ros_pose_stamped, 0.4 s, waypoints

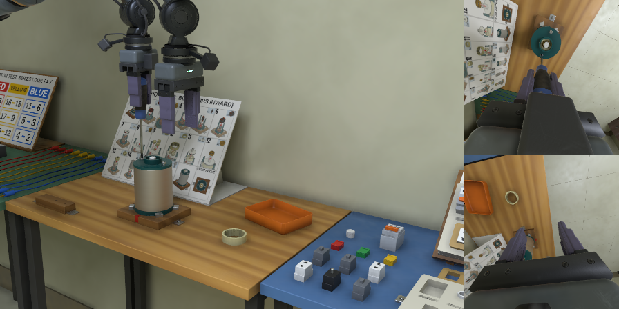R 385 -274 289, 1 0 -100, -93 -37 -1, 62. L 421 -5 294, 0 -1 -100, -85 -52 0, 30. Base. Camera -109 -1184 514, 54 80 -27, 83 -56 1
right_pose: {position: {x: 0.3848, y: -0.2738, z: 0.2892}, orientation: {x: -0.829, y: 0.560, z: -0.001, w: 0.004}}
right_gripper: {position: 0.0621}
left_pose: {position: {x: 0.4209, y: -0.0050, z: 0.2943}, orientation: {x: 0.873, y: -0.488, z: 0.002, w: 0.002}}
left_gripper: {position: 0.0299}
base: {forward: 0.0000, left: 0.0000, turn_left: 0.000}

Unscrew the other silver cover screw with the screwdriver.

right_pose: {position: {x: 0.3846, y: -0.2738, z: 0.2889}, orientation: {x: -0.829, y: 0.560, z: -0.001, w: 0.004}}
left_pose: {position: {x: 0.4208, y: -0.0053, z: 0.2922}, orientation: {x: 0.918, y: -0.397, z: 0.002, w: 0.002}}
left_gripper: {position: 0.0005}
base: {forward: 0.0000, left: 0.0001, turn_left: 0.000}
